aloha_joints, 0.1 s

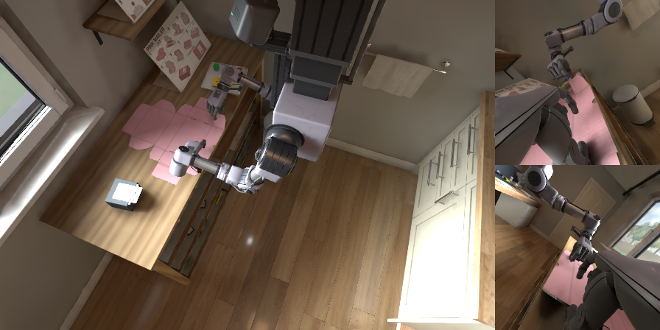R joints 8 13 103 69 -91 -68, 449 -159 60, 7 34 -94, 13 93 35, 29, tips 16 16 108, 24 77 110, 5 43 75, -11 40 66, -27 38 60. L joints 13 -7 90 50 -94 -79, 461 45 13, 3 -35 -94, -4 94 -35, 31, tips 15 -15 108, 24 -77 109, 5 -44 74, -11 -40 66, -27 -38 60. Torso joints 659. Base. Camera -33 661 1286, 17 -43 -88, -94 -33 -2
[0.221, -0.118, 1.563, 0.881, -1.637, -1.381, 0.32, 0.015, -0.015, 0.108, 0.024, -0.077, 0.109, 0.005, -0.044, 0.074, -0.011, -0.040, 0.066, -0.027, -0.038, 0.060, 0.137, 0.220, 1.795, 1.206, -1.591, -1.186, 0.30, 0.016, 0.016, 0.108, 0.024, 0.077, 0.110, 0.005, 0.043, 0.075, -0.011, 0.040, 0.066, -0.027, 0.038, 0.060, 0.659, 0.000, 0.000, 0.000]

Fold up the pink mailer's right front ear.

[0.217, -0.106, 1.529, 0.925, -1.617, -1.409, 0.34, 0.013, -0.013, 0.109, 0.024, -0.078, 0.109, 0.005, -0.044, 0.074, -0.011, -0.040, 0.066, -0.027, -0.038, 0.059, 0.125, 0.180, 1.790, 1.252, -1.559, -1.197, 0.27, 0.016, 0.019, 0.106, 0.024, 0.078, 0.109, 0.005, 0.044, 0.075, -0.011, 0.040, 0.066, -0.027, 0.038, 0.059, 0.658, 0.000, 0.000, 0.000]
